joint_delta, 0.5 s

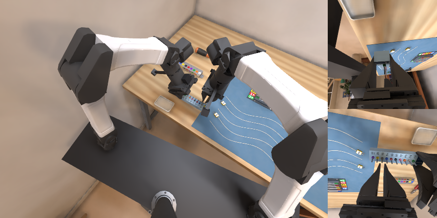R joints 43 30 71 68 93 49, 354 5 153, 18 9 -98, 10 99 11, 8. L joints 23 11 109 46 58 -71, 367 108 112, -1 -57 -82, 99 -12 7, 30. Camera 11 26 684, 41 19 -89, 42 -91 0

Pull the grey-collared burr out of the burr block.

R500500519480501497501 L500500500500500500490
